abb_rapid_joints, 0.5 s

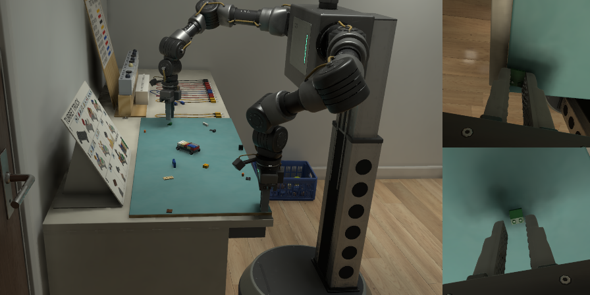R joints 95 31 -127 84 -56 8 -13, 568 -316 51, 0 0 -100, -39 -92 0, 22. L joints 87 72 -121 126 -62 -20 -47, 317 432 27, 0 0 -100, -12 -99 0, 15. Torso joints 761. Base. Camera 610 1609 668, -13 -92 -36, -99 12 4
T_ROB_R: MoveAbsJ [95.5,31.5,-127.2,84.3,-56.1,7.9,-13.3], vmax, fine, tool0;
T_ROB_R: g_MoveTo 21.8;
T_ROB_L: MoveAbsJ [86.6,72.0,-121.1,126.2,-61.6,-20.1,-47.5], vmax, fine, tool0;
T_ROB_L: g_MoveTo 14.8;
Set_torso [761.2];
Set_base [0.0,0.0,0.0];

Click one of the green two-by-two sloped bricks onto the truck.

T_ROB_R: MoveAbsJ [95.4,31.5,-127.2,84.1,-56.1,8.1,-13.5], vmax, fine, tool0;
T_ROB_L: MoveAbsJ [91.9,65.9,-118.0,132.5,-69.7,-16.8,-35.0], vmax, fine, tool0;
T_ROB_L: g_MoveTo 0.0;
